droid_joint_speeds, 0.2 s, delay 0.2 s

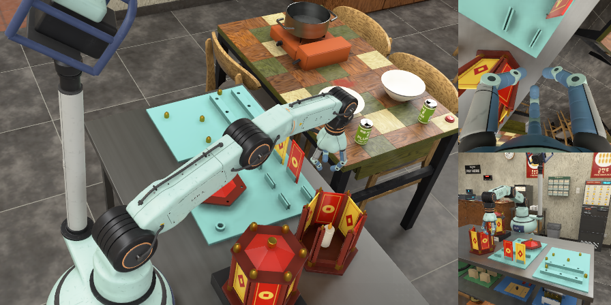R joints -8 60 34 -1 78 10, 696 97 1020, 5 -1 -100, 100 -3 5, 31, tips 0 -24 147, 20 12 147, -21 12 147. Torso joints 312. Base. Camera -242 -743 2186, 40 60 -69, 87 -49 8

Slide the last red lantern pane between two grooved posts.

[0.00, 0.01, -0.02, 0.00, 0.01, 0.00, 0.78, 0.000, 0.000, 0.000, 0.000, 0.000, 0.000, 0.000, 0.000, 0.000, 0.000, -0.005, 0.076, -0.02]
